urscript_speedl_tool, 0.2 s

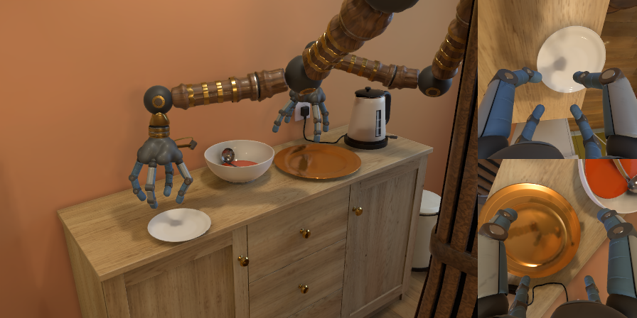R 218 584 1629, -16 99 -4, -39 -3 92, 195, tips 0 -110 179, 109 0 179, 0 109 179, -109 0 179. L -248 626 1188, -5 99 -16, 98 2 -18, 90, tips 0 55 179, 54 0 179, 0 -55 179, -55 0 179. Camera 1526, -1 40 92, 100 3 0

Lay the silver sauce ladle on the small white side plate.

speedl(in_tool([0.000, 0.000, 0.000, 0.00, 0.00, 0.00]), a=5) # right
rq_move(0) # right
set_thumb([0.000, 0.000, 0.000]) # right
set_index([0.000, 0.000, 0.000]) # right
set_middle([0.000, 0.000, 0.000]) # right
set_ring([0.000, 0.000, 0.000]) # right
speedl(in_tool([0.039, 0.144, -0.022, 0.51, -0.21, 0.08]), a=5) # left
rq_move(137) # left
set_thumb([0.000, 0.000, 0.000]) # left
set_index([0.000, 0.000, 0.000]) # left
set_middle([0.000, 0.000, 0.000]) # left
set_ring([0.000, 0.000, 0.000]) # left
